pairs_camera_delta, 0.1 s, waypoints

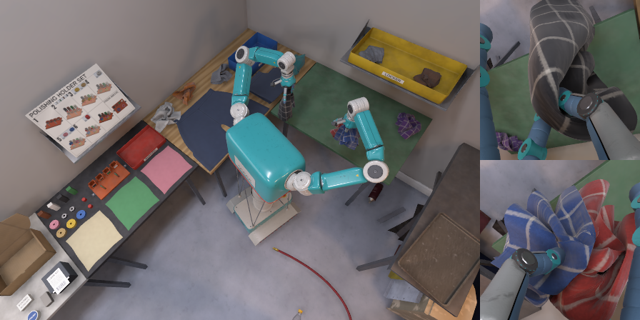R 549 -160 1351, 16 34 93, 50 -84 22, 1, tips 0 -2 122, 76 0 122, 0 12 123, -84 0 118. L 273 -384 1485, 20 48 85, -91 -22 34, 0, tips 0 1 123, 75 0 122, 0 -9 128, -75 0 122. Base. Camera 2350, -8 -45 -89

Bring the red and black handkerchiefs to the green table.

R: position x=+3 y=+0 z=+2 rotation rx=+0.3 ry=+0.1 rz=+0.4 grip=-1 thumb thumb_x=+0 thumb_y=+22 thumb_z=-18 index index_x=+0 index_y=+0 index_z=+0 middle middle_x=+0 middle_y=-34 middle_z=-29 ring ring_x=-1 ring_y=+0 ring_z=+0 | L: position x=+3 y=+0 z=+1 rotation rx=-0.2 ry=-0.3 rz=-0.2 thumb thumb_x=+0 thumb_y=-26 thumb_z=-21 index index_x=+0 index_y=+0 index_z=+0 middle middle_x=+0 middle_y=+45 middle_z=-38 ring ring_x=-1 ring_y=+0 ring_z=+0 | base forward=+6 left=+1 turn_left=-1.1
